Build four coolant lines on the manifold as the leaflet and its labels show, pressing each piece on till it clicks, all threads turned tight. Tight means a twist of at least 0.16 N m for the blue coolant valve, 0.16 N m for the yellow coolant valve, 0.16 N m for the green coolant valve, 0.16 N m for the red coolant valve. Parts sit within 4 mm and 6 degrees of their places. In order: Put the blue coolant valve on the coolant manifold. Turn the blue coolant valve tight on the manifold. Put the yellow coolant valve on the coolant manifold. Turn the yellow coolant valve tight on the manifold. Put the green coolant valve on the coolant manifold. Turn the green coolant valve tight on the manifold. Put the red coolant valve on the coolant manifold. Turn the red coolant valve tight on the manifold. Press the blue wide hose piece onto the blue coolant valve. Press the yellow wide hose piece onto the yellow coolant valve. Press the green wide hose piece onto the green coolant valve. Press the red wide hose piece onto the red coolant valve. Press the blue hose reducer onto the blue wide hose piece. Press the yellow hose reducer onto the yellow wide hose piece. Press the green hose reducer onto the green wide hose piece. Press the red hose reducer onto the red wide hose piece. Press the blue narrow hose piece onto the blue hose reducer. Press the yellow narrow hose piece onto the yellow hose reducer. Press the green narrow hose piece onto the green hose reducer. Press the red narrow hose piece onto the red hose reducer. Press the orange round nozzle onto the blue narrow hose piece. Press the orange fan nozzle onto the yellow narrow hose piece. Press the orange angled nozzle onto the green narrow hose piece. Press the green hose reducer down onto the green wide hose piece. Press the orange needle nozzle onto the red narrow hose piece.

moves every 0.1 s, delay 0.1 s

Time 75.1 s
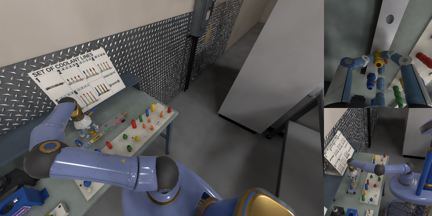C547 R390669349500600500559500420024t500480645i523503646m491515644e426587280

R500492500t500492500i504507500m488502501
R501483500t500492502i503508501m487501502
R503477498500497500500t500495502i502507501m488500502
R506475495500492500500t500498501i500505500
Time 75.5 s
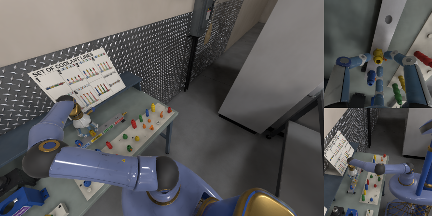C547 R390665349500600500559500420038t500472646i526510646m480516645e427585280

R511480491499479500500i500503500e509483491
R515487488499466500500m498499501e511480488
R518494486500457500500e513478488
R520498485500452500500e515476489
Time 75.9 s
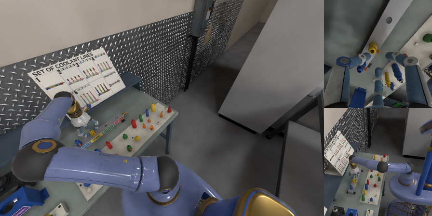C547 R395657345500600500584500446041t500472646i525514646m476515646e430578276

R522500486500450500500e516476492
R523500488500449500500e518475495
R524500490500450500500e519475499
R523500491500450500500e520476502
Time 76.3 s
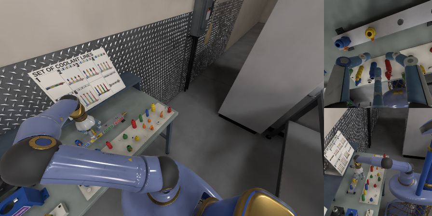C547 R404657340500600500599500514042t500472646i526514646m475514647e437567272

R523500492500450500500
R524501493500450500500
R524501493500450500500
R524501493500450499500
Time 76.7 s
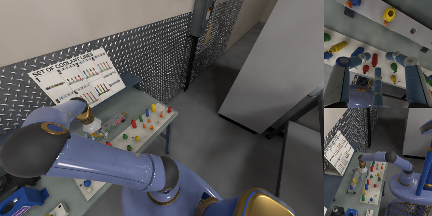C547 R414658337499600500565500576042t500472646i526514646m475514647e447557274

R525500494500450499500
R525500495500450500500e525482510
R524500494500451500500e524484509
R524501494500450500500e525485510
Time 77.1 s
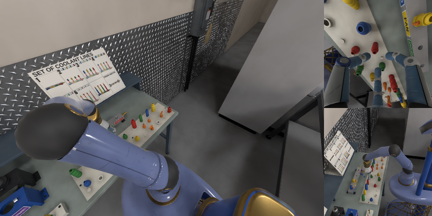C547 R424658334500600501498499600042t500472646i526514646m475514647e458548278

R524501494500450500500
R525501495500450500500
R525501495500451499500
R525501495500450499500
